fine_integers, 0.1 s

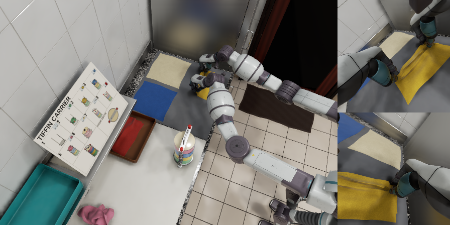R 1034 -315 21, -1 0 -100, 100 0 -1, 0, tips 21 46 154, 29 63 155, 6 62 154. L 975 -129 51, 4 1 -100, -100 8 -3, 0, tips 22 -48 152, 31 -62 155, 7 -60 153. Base. Camera 495 832 1519, 30 -41 -86, -80 -60 0
103431,-31548,2099,-22098,-22206,82,0,2110,4615,15414,2942,6299,15499,576,6152,15444,97513,-12913,5054,-21109,22834,-279,0,2151,-4774,15219,3137,-6243,15461,658,-6001,15284,0,0,0

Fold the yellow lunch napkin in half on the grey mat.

103427,-31573,1705,-22103,-22218,76,0,2392,7513,14363,2867,4479,14727,678,5348,15057,97564,-12924,4995,-21114,22834,-274,0,2345,-6766,14464,2882,-4718,14778,677,-5626,15103,-4,1,0
